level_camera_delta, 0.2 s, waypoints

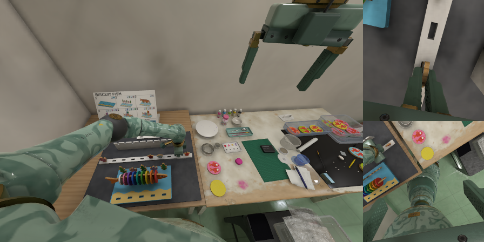R 200 127 249, 0 100 0, 96 0 -26, 110. L -19 676 378, 0 100 0, -8 0 100, 7. Base. Camera 721, 0 71 70, 100 0 0

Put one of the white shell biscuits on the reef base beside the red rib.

R500500500 L500500500500500500501 B500500500
